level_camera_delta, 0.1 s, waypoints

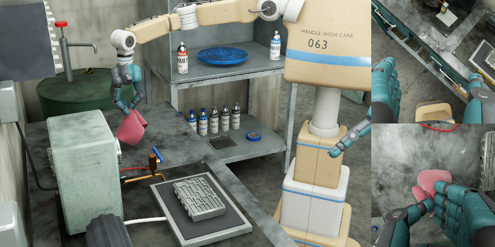R -242 661 1537, 0 100 -1, -97 -1 -24, 0, tips 0 -11 176, 43 12 182, 14 12 182, -14 12 182, -43 12 182. L 480 589 948, -41 82 -40, -87 -21 45, 156, tips 0 97 180, 43 -93 183, 14 -93 183, -14 -93 183, -43 -93 183. Camera 837, -1 44 90, 100 2 0

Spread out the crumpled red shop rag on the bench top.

R520540500t500517491i500493497m500493497r500493497l500493497 L500500500
